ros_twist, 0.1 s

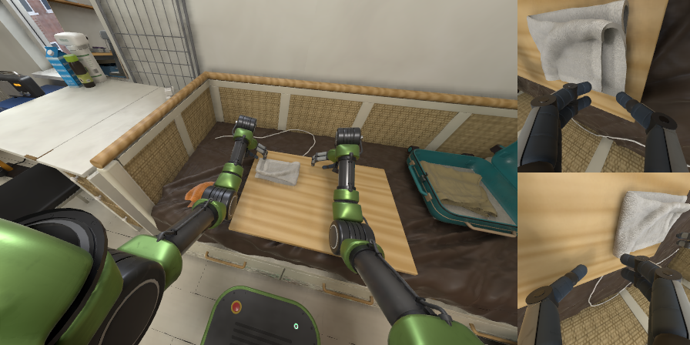R 753 -126 120, 28 47 -84, -14 88 45, 47, tips 0 -33 145, 12 32 147, -12 32 146. L 773 176 89, 22 -48 -85, 15 88 -45, 35, tips 0 26 145, 12 -25 146, -12 -25 146. Base. Head 14 48. Camera 111 19 719, 65 16 -74, 24 -97 0

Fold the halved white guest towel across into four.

right_twist: {linear: {x: 0.000, y: 0.000, z: 0.000}, angular: {x: 0.00, y: 0.00, z: 0.00}}
right_gripper: {position: 0.048}
right_thumb: {thumb_x: 0.000, thumb_y: 0.000, thumb_z: 0.000}
right_index: {index_x: 0.000, index_y: 0.000, index_z: 0.000}
right_middle: {middle_x: 0.000, middle_y: 0.000, middle_z: 0.000}
left_twist: {linear: {x: 0.004, y: -0.027, z: -0.044}, angular: {x: -0.02, y: 0.09, z: -0.10}}
left_gripper: {position: 0.035}
left_thumb: {thumb_x: 0.000, thumb_y: 0.000, thumb_z: 0.000}
left_index: {index_x: 0.000, index_y: 0.000, index_z: 0.000}
left_middle: {middle_x: 0.000, middle_y: 0.000, middle_z: 0.000}
cmd_vel: {linear: {x: 0.000, y: 0.000}, angular: {z: 0.00}}
head: {pan: 0.00, tilt: 0.00}
